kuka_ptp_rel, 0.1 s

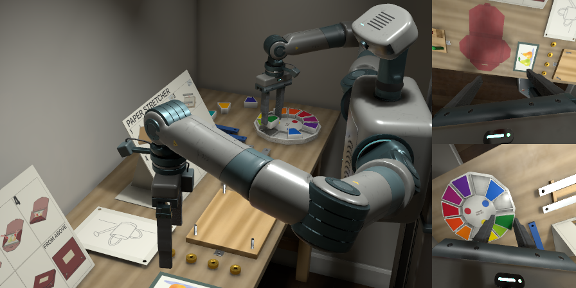R joints 71 106 -76 124 -88 83 -115, 318 -584 71, 1 0 -100, 72 69 0, 53. L joints 137 63 -121 105 113 -97 38, 515 423 279, 0 0 -100, 0 -100 0, 128. Torso joints 618. Base. Camera 347 1451 1052, 7 -88 -47, -100 -9 2

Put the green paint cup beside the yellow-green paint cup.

R: PTP_REL {A1 -0.29, A2 -0.05, A3 -0.64, A4 -0.02, A5 -0.46, A6 -0.78, A7 -0.22}
R: GRIP(48.8)
